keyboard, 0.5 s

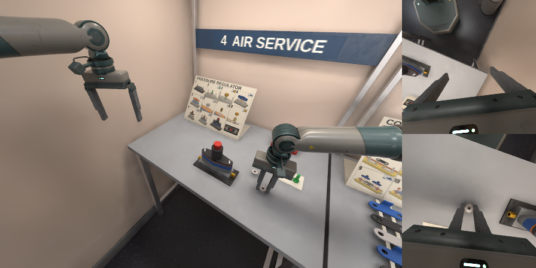R 251 536 346, -1 100 0, -88 -1 47, 26. L -304 290 490, 0 100 0, -100 0 7, 128. Base. Camera 1402, 0 60 80, 100 0 0

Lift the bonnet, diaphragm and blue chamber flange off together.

R> f1 z20
